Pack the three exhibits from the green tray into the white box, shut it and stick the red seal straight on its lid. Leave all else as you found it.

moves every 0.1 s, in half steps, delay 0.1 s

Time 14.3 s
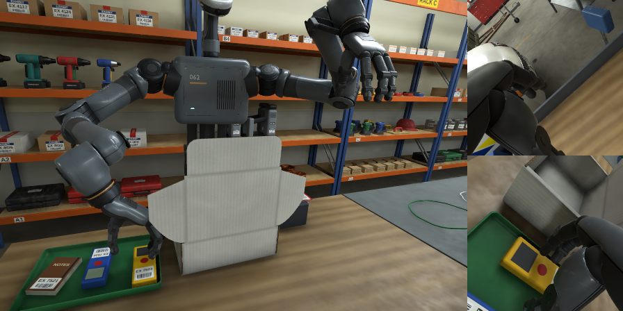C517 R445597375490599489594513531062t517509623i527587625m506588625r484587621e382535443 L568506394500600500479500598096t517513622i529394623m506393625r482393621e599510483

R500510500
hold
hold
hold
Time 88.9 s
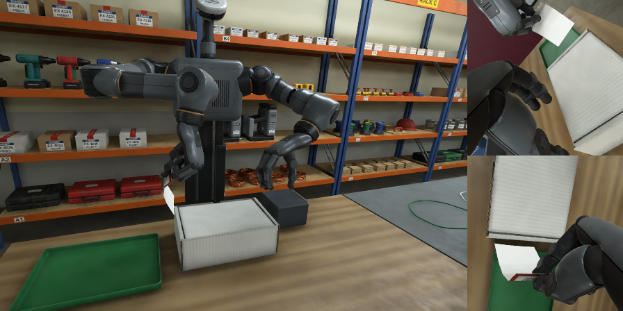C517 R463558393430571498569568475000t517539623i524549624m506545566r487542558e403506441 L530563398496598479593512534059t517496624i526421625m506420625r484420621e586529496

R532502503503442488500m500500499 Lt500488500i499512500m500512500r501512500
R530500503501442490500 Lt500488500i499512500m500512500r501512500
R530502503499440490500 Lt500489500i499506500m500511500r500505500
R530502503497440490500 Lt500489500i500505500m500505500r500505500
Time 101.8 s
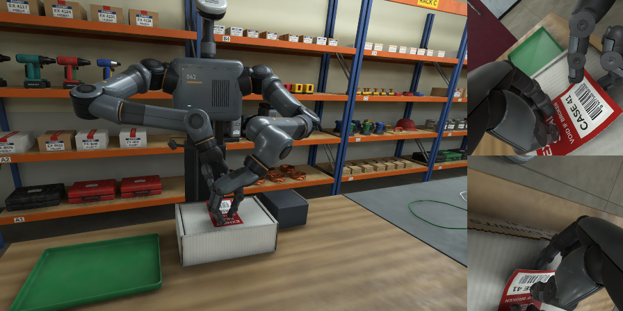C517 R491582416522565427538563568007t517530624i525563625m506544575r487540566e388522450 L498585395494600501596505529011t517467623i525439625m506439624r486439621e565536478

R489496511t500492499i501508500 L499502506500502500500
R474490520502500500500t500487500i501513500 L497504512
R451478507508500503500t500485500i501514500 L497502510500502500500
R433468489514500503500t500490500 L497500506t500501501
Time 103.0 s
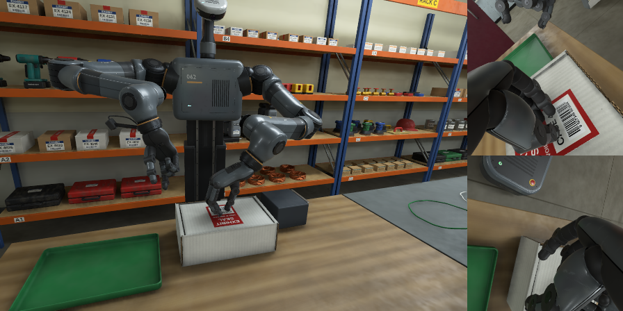C517 R451568406519578440535552578031t516514623i526579625m506544575r487540566e366503463 L496585404495600501596505528012t517468624i525439625m506439624r486439621e569538483

R475494489 L500490500
L499480506t500499499
L493482525
L490496543
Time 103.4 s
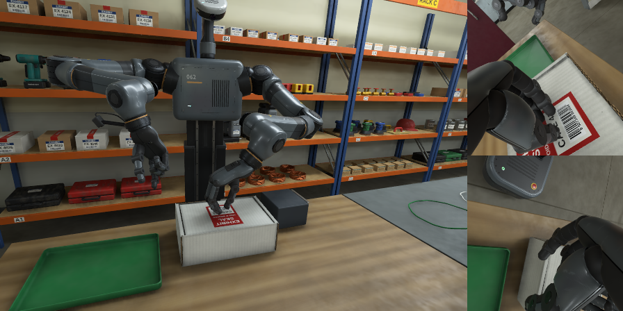C517 R447567404518579441535551579031t516514623i526579625m506544575r487540566e364500465 L495583405494600501596505528011t517467624i525439625m506439624r486439621e569538483

L490512535
L494520516
L498514502
L500504500
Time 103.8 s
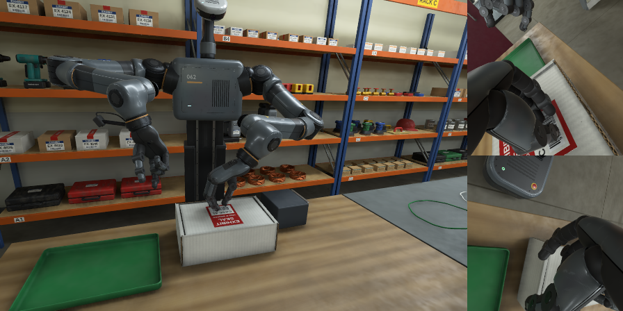C517 R447567405518579441535551579031t516514623i526579625m506544575r487540566e364500465 L494585411495600501596505528011t517467623i525439625m506439624r486439621e572540486

L500488500
L500474502
L502460502
L506450501t499504500i500497500m500497500r500497500
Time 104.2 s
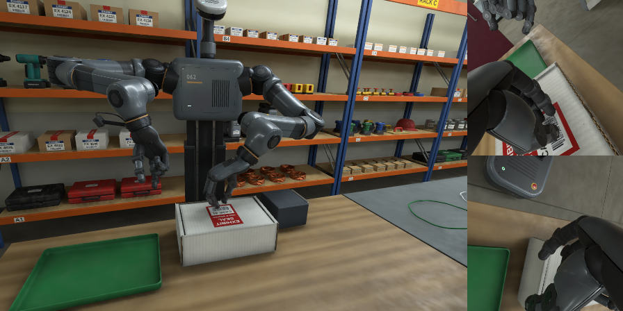C517 R447567404518579441535551579031t516514623i526579625m506544575r487540566e364500465 L493582411494600501596505528011t517467623i525439625m506439624r486439621e572539486

L530448501t499509500i501491500m500491500r499491500
L558452504t500514500i501486500m500486500r499491500
L584462504t500517500i502483500m500485500r499488500e544470526
L596468505t500519500i502482500m500484500r499485500
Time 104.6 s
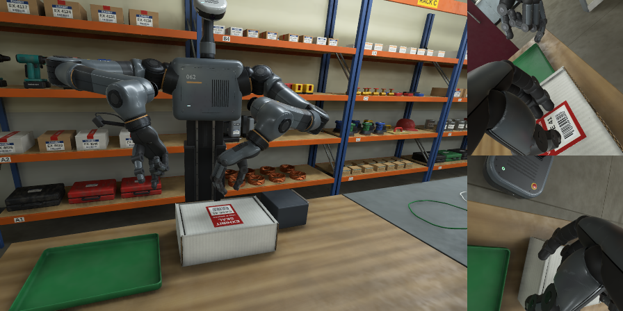C517 R447567404518579441535551579031t516514623i526579625m506544575r487540566e364500465 L502571411494600501596505528031t517477623i526429625m506429624r485431621e576535488

L602470506t500519500i502482500m500482500r498480500
L600470506t500517500i501484500m500483500r499483500
R498500500 L596472505m500488500r499486500
L592474505
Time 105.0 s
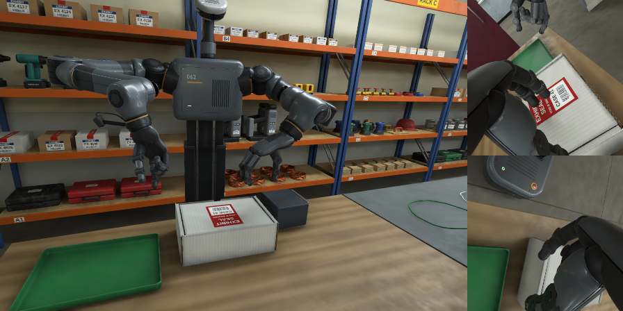C517 R447567404518579441535551579031t516514623i526579625m506544575r487540566e364500465 L524564413494600500596506528074t517498623i528408625m506409625r484410621e586529495

L574478503
L552484501
L526492501
hold
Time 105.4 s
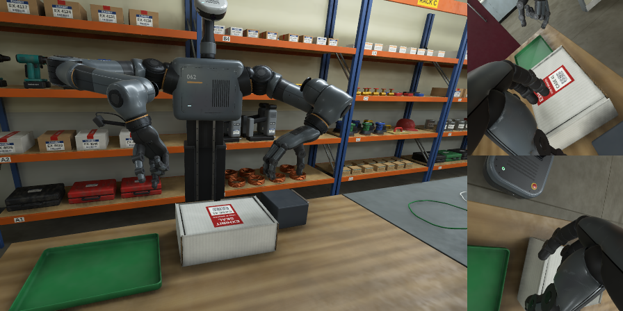C517 R447567404518579441535551579031t516514623i526579625m506544575r487540566e364500465 L538560413494600500596506528080t517502623i528405625m506405625r483405621e590525500

hold
hold
hold
hold
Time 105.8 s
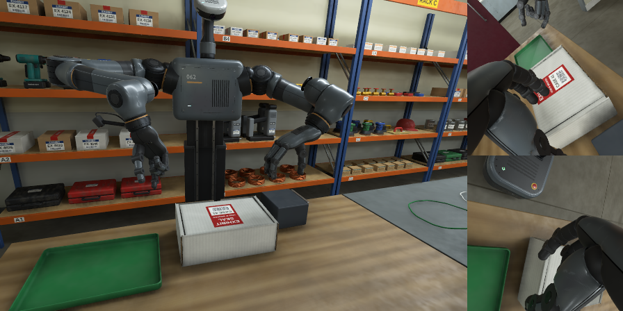C517 R447567404518579441535551579031t516514623i526579625m506544575r487540566e364500465 L538560413494600501596505528080t517502623i528405625m506405625r483405621e590525501

hold
hold
hold
hold
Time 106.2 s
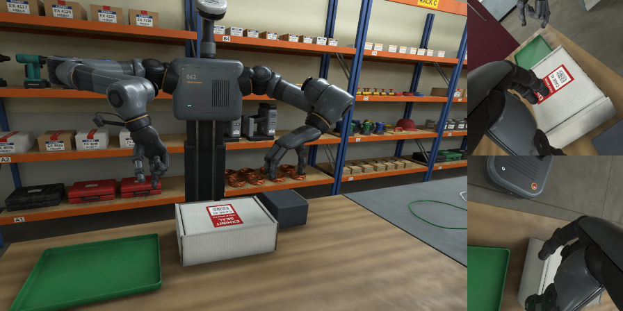C517 R447567404518579441535551579031t516514623i526579625m506544575r487540566e364500465 L538560413494600501596505528080t517502623i528405625m506405625r483405621e590525500

hold
hold
hold
hold
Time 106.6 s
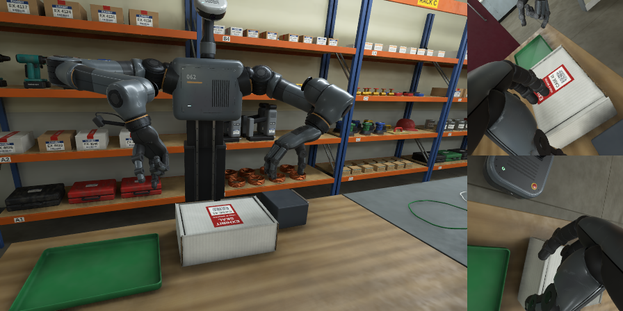C517 R447567404518579441535551579031t516514623i526579625m506544575r487540566e364500465 L538560413494600501596505528080t517502623i528405625m506405625r483405621e590525500

done
